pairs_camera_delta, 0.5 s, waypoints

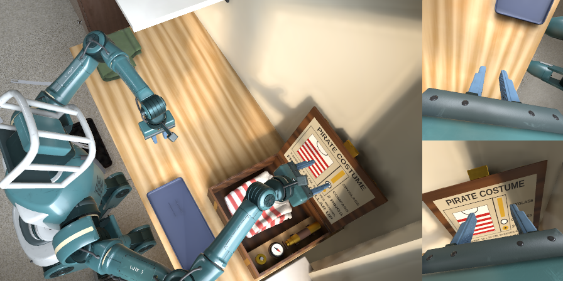R 305 98 1004, 85 -21 49, 43 82 -38, 66. L -182 -10 1243, -4 44 90, -88 41 -24, 28. Base. Camera 1284, 5 -44 -90

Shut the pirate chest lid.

R: position x=+59 y=-59 z=-18 rotation rx=+5.9 ry=+9.9 rz=-7.0 | L: position x=+0 y=+0 z=+0
